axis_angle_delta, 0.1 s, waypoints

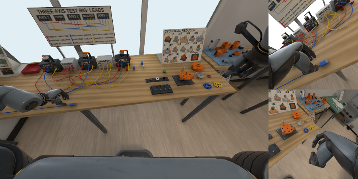R 419 -399 284, -1 25 -97, 41 -88 -23, 6, tips 17 30 107, 25 62 109, 6 44 75, -13 40 66. L 425 450 58, 6 -2 -100, -97 -22 -5, 26, tips 17 -25 124, 25 -68 125, 6 -68 125, -13 -40 67. Base. Camera 126 1 557, 62 0 -78, 1 -100 0

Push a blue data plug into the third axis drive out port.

right position: 0.1 0.0 0.0; rotation: -0.34 -0.06 -0.94 0.4; thumb: 0.0 -0.1 0.0; index: 0.0 0.0 0.0; middle: 0.0 0.0 -0.1; ring: 0.0 0.0 -0.1
left position: 0.2 -1.4 -4.0; rotation: -0.73 -0.46 -0.50 0.3; gripper: 2.6; thumb: 0.0 0.0 0.0; index: 0.0 0.0 0.0; middle: 0.0 -0.1 0.0; ring: 0.0 0.0 0.1
base: 0.0 0.0 -0.1
